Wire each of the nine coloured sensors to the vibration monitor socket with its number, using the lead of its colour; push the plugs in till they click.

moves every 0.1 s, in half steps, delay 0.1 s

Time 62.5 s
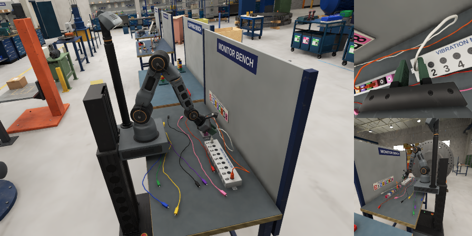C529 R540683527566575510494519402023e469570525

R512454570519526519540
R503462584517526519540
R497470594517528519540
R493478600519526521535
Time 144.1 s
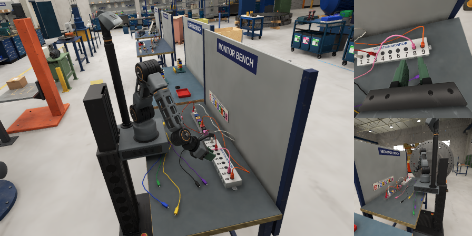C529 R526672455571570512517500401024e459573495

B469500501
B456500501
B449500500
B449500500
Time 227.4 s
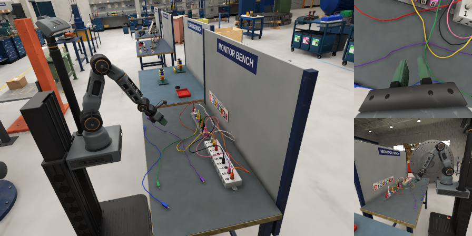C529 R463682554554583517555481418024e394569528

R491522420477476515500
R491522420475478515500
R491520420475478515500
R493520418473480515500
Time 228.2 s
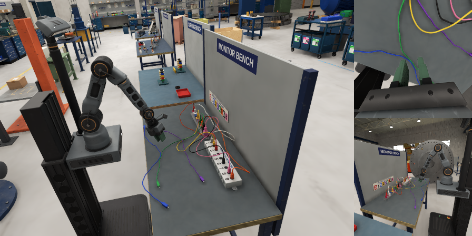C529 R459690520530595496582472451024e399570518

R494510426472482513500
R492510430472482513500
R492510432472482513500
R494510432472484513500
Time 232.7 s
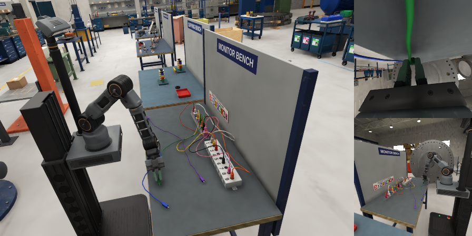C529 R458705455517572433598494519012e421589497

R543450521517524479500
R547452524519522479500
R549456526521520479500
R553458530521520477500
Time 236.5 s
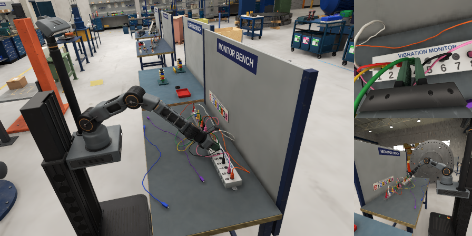C529 R539692497570570512517500401012e436608503

R502528500500500496500
R502518500
R498518500
R498522500500500502500
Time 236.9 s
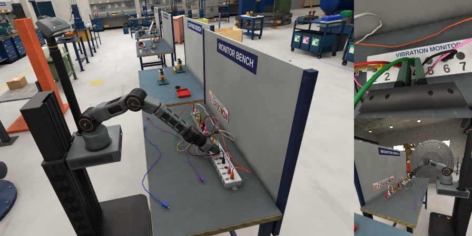C529 R539697497572568512517500401012e437611503

R498526500500500504500
R498536500500500506500
R498546500
R500552502500502508500
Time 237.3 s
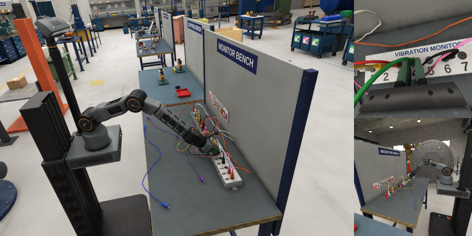C529 R539699497572568513517500402012e438613503

R500550502
R498546502498500508500
hold
hold
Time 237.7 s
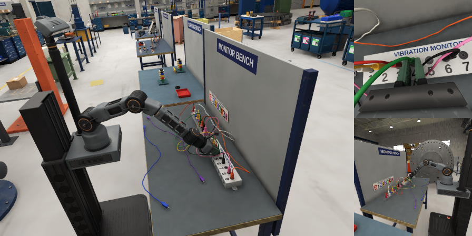C529 R539700497572568512517500401012e438614503

R498520500500500504500
R500500500500500502500
R500496500
R500494500
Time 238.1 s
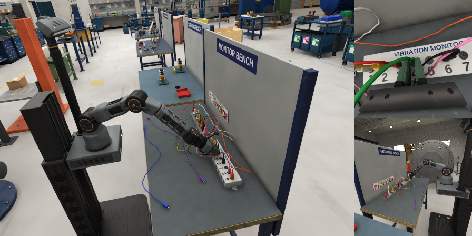C529 R539700497572569512517500401012e438613503

hold
hold
R500498500500500498511
R500502500
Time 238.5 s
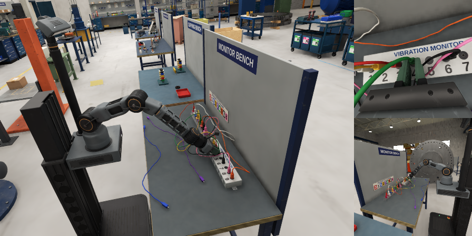C529 R539700497571569512517500401012e438613503

hold
hold
hold
hold
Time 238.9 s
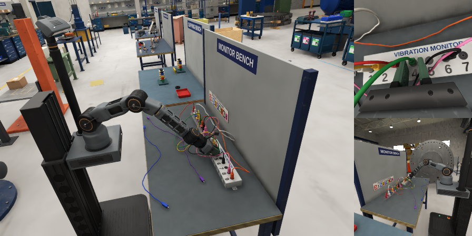C529 R539700497572568512517500401023e438613503

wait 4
R500502500
hold
hold
R490494498
R482484495
R476466489500502500500
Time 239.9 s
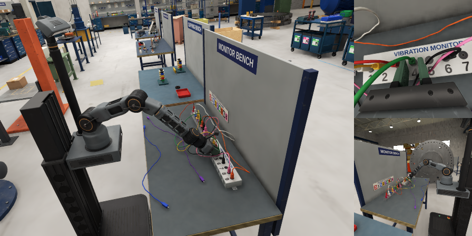C529 R539699497572568512517499402023e437612503

R473450483502506500500
R463434481508510502500
R452422484512514504500
R440420496520516505500
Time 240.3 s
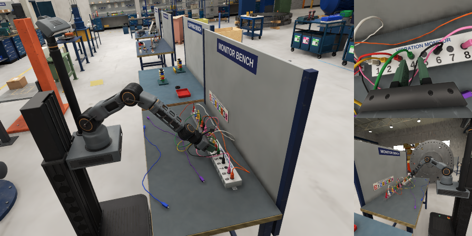C529 R532689494572568511513502401023e432601502

R432424512526518507500
R425436530528520511500
R422448547530518513500
R422464565532514515500
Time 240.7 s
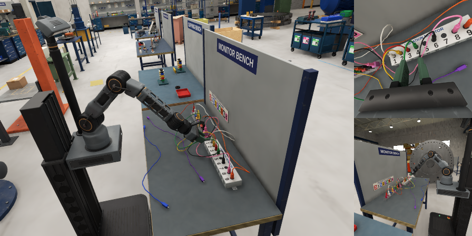C529 R520674495571570513501517401023e418584504

R426478574531512517500
R427488582529510519500
R429496588527508519500
R433502590527506521500
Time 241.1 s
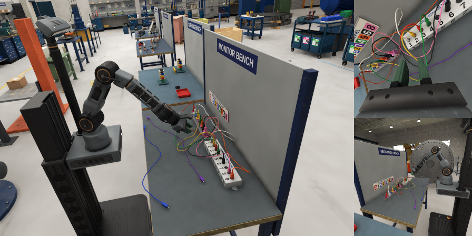C529 R501666511563574523486540410023e406574509

R435508590525504521500
R437514592523502523500
R439516594521500525500
R439520596521500525500
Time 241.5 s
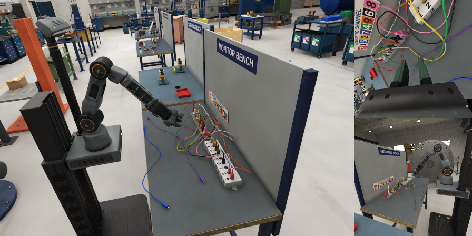C529 R487668531553578535475553419023e399570515

R441522594519500525500
R443524592517498527500
R443526592517498529500
R443528592515500529500
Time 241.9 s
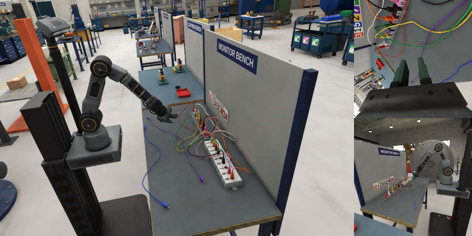C529 R473672552537581546464558427023e398570520

R445528592513500528500
R447530590511498528500
R445532592511498530500
R447532590509500530500
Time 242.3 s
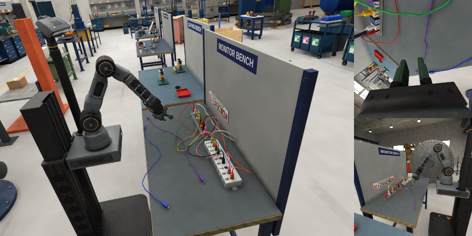C529 R461679572519582554452556433023e401572527

R447532590507502532500
R447532590507504532500
R447534588505504532500
R447534586503506534500
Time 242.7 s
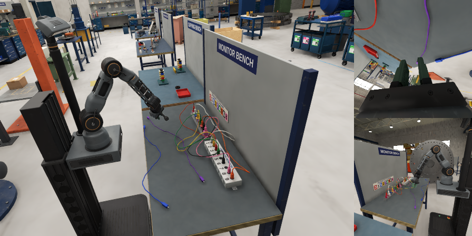C529 R449686592501581558438546436023e405577538

R447534588503508536500
R451534584503510534500
R453532579501512534500
R456528569501516534500
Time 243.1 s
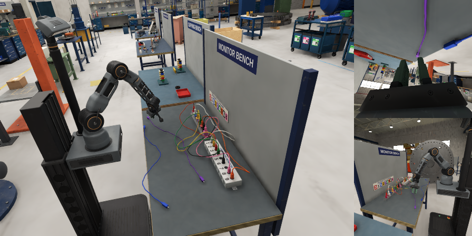C529 R438693611483578560425529441023e408585550

R460526563501516534500
R464522555499516534500
R469518543497516530500
R483510523499510518500
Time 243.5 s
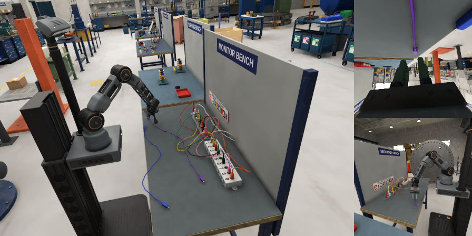C529 R430699623472574562414510449023e409593559

R496502508
hold
hold
hold
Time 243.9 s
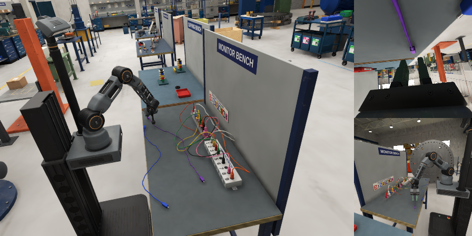C529 R426700628468571563411500454023e409595561

R500500498
hold
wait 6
R500498500
hold
